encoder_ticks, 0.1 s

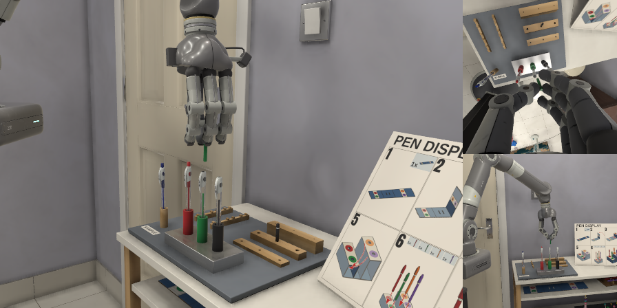R joints -6 26 -26 100 -9 60 28, 602 -173 1012, 6 -12 -99, 40 -90 13, 3, tips 0 -12 177, 30 6 178, 0 14 180, -30 6 178. Torso joints 751. Base. Camera 648 -931 1118, 1 98 -19, 100 0 3
1984,2349,1751,3181,1949,2729,2366,3,0,-12,177,30,6,178,0,14,180,-30,6,178,751,0,0,2048

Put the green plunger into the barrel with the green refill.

1968,2349,1745,3198,1945,2701,2392,0,0,-8,175,30,6,178,0,8,178,-30,6,178,751,0,0,2048
